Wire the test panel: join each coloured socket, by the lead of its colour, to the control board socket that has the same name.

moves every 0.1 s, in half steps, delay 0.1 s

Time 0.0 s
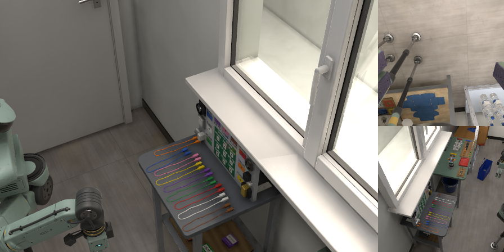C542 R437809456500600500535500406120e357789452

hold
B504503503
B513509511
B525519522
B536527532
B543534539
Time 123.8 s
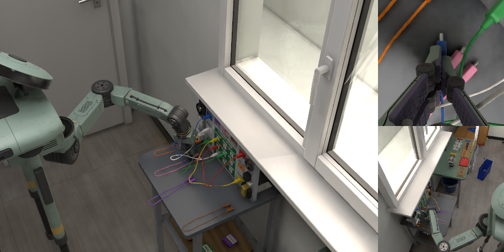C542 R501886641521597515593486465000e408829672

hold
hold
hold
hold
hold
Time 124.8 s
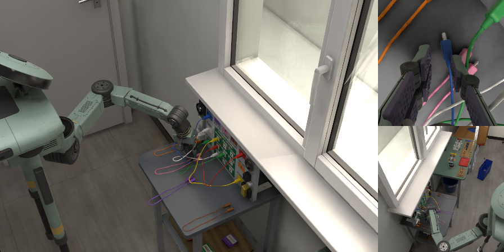C542 R501886641521597515593486465024e407829672

R500480500503496503495
R501464498509492505500
R510468503516484508500
R518490510523478513500
R521514515521480512500
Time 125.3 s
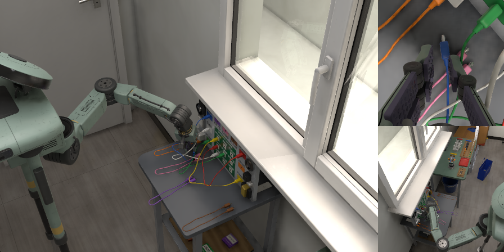C542 R502881641515596524596492472019e412824670

R516526516515486507500
R506526508507492504500e518502491
R500520497e509498495
R499516486e504504498
R497514482e504510498
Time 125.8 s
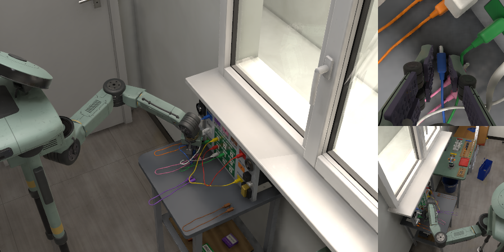C542 R505886643507594534598500481019e421823666

R497508485e504506498
Re500502500
hold
hold
R501504498500500500481
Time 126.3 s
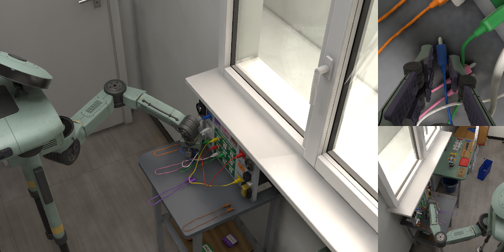C542 R504887641507594534598500481019e422824665

hold
hold
hold
R500502500
hold
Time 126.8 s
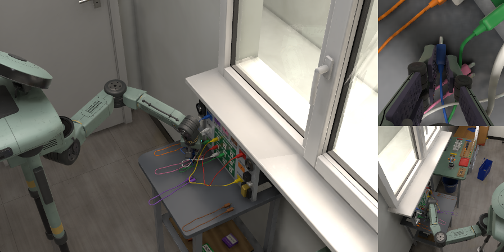C542 R504887641507594534598500481011e422824665

hold
hold
R484486510500512500500
R464470515500522500500
R443462510500530500500
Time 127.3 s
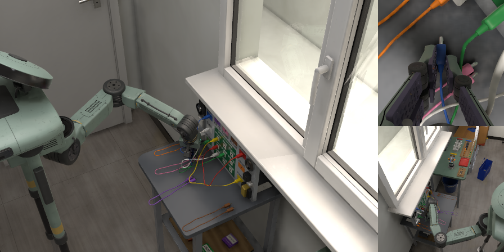C542 R502886642509594534597500475011e421823666

R431470495502536501500e427476528
R426476489503538500500e421476526
R425478484503538500500e418482523
R426476483500540500500e417488519
R431474480502540501500e419486516
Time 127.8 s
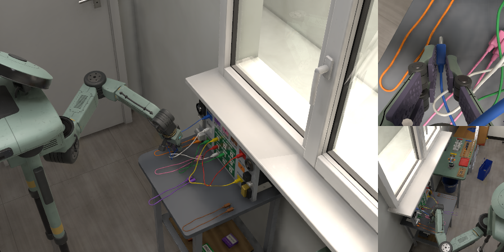C542 R484878640520593531584500446011e401818673

R447460470501540498500e437480507
R466448459503538497500e459476502
R501432449501532498500e508470494
R528422440504528498500e544460487
R548420436503522497500e568458481
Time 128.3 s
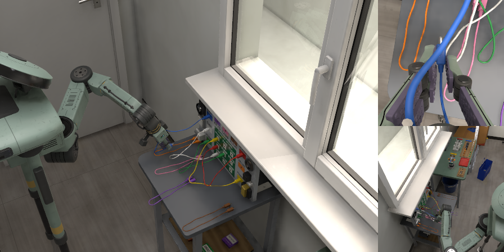C542 R476865630531592524562500422011e388812675

R558420436503520497500e573458477
R568430440501518496500e578462471
R579450448501514496500e579472467
R592476461500510497500e581484465
R598502472501506498500
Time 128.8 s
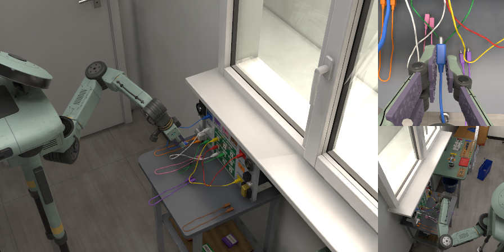C542 R494848615536591521549500413011e407802668

R600522486
R595532498
R582534511500500497500
R571534517e533520486
R561532524
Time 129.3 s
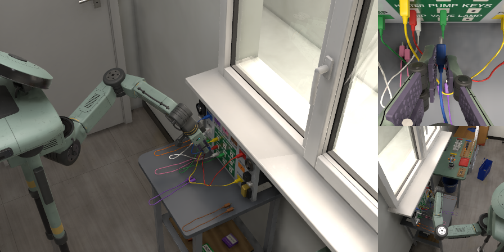C542 R517854613537591520547500412011e426805660

R551528526
R529518519
hold
R500500503
hold
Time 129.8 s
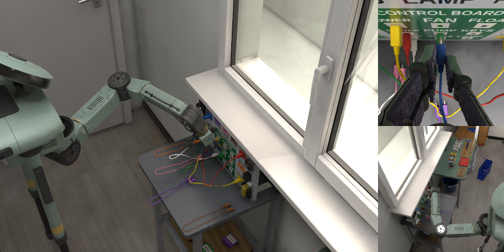C542 R526858617538590520547500412011e430809659

hold
hold
R505500504
R511502506
R512502507
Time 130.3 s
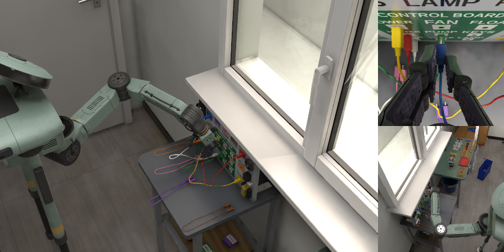C542 R526858618538590520548500412011e430809659

R511500506
R509498505
R507500504
R507500504
R505500504503500497500
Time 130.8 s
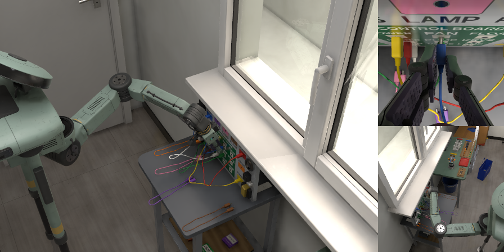C542 R529858619538590520547500412011e431809658

R503498503509500486500
R502496501514500473500e480490512
R500494500517500467500
R500492500517500467500
R502496501511500478500
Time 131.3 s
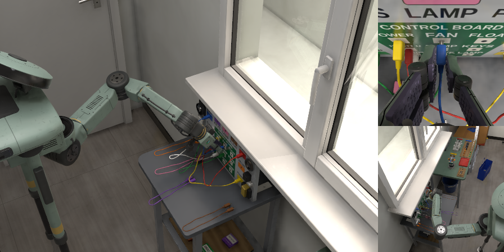C542 R529858619552580529548501412011e428808660

R507500504
R512500505
R515502507
R519504508
R516504508e501498498
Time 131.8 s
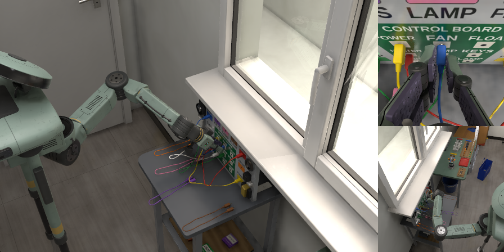C542 R530858620557576531548501412011e427809660

R515504507
hold
hold
R511504506
R506502502
R502502501
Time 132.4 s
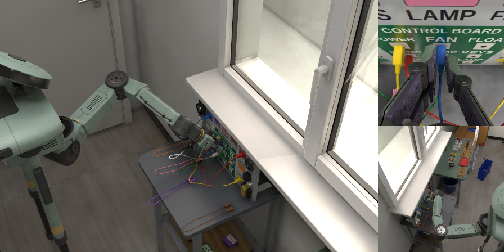C542 R530858620556576532548501412011e428808660

R498502499
R498500499500502497500
hold
hold
hold
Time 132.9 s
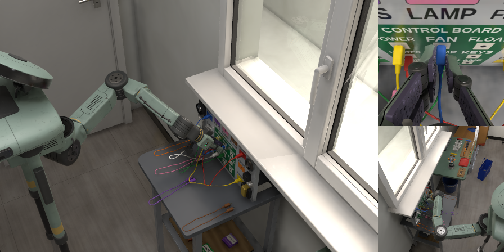C542 R530859620558575531548500412011e427809661

hold
R498500499500500500513
hold
hold
hold
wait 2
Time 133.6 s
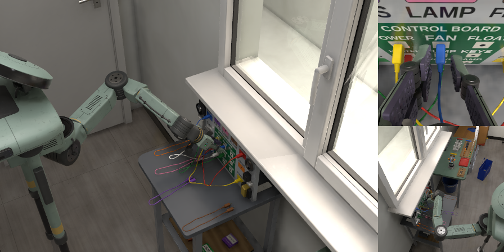C542 R530859619558575531547500412024e427809661

hold
hold
R489486494
R476470488
R466458488
R462456489e478468505
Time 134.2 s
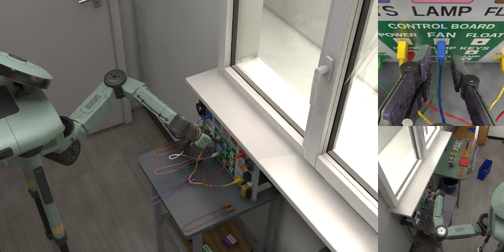C542 R526855618558575531547500412024e426807661

R458454494
R454452496
R454452496
R454452496
R456450497e466468506
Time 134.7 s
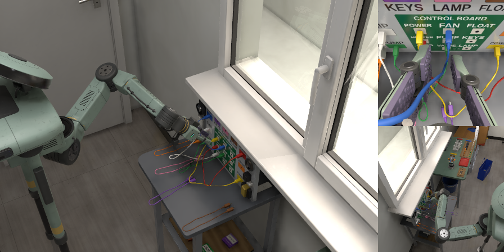C542 R515842616558575531547500412024e419801663

R454450496
R453446497
R450436495
R463446495
hold
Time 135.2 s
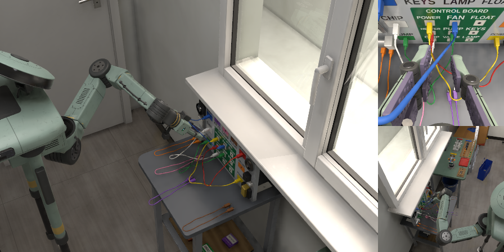C542 R507836616556577530547500412025e412796665

R491490498500500497500
R491490498501500498500
hold
hold
hold
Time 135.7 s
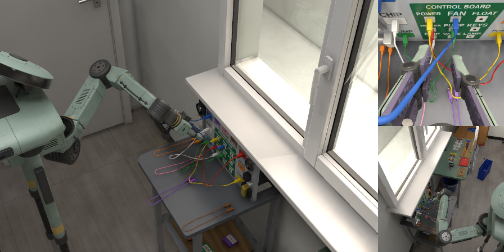C542 R507838617555579529546500411025e412798665

R487476497
R490480497
R491480495
R493480496
R493482496
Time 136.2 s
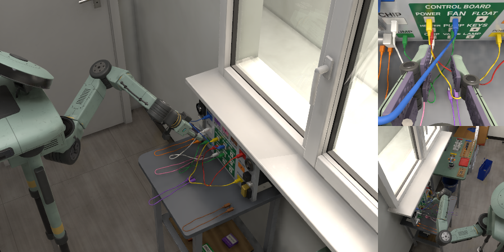C542 R508838616555579529546500411024e412798665

R493484496
R493484496
R494484498
R494486498
R494486498
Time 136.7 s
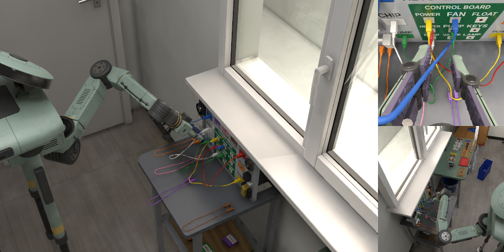C542 R508839617555578529546500411024e413798665

R497496497498500499500
R501510498497500503500e504502498
R500522497494498511500e511504496
R494528495491498521500e517508496
R489534491486500527500e519514495
